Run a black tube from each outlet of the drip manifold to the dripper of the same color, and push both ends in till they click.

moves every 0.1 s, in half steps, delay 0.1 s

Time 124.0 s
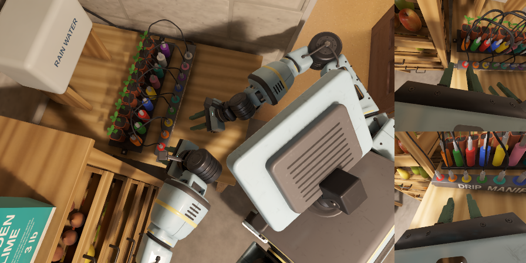C575 R479741324419558492490500600030e588698370 L460714290438573528541500591030e460668206

hold
hold
hold
hold
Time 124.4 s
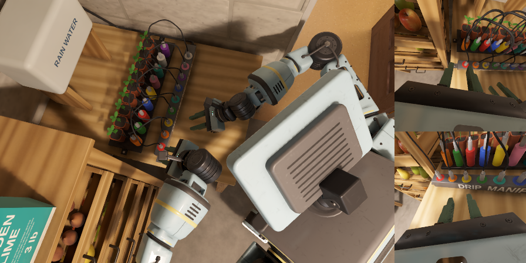C575 R479741324419558492490500600030e588698370 L460714290438573528541500591030e460668206

hold
hold
hold
hold
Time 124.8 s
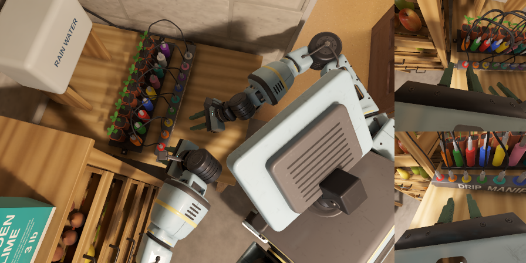C575 R479741324419558492490500600030e588698370 L460714290438573528541500591030e460668206

done
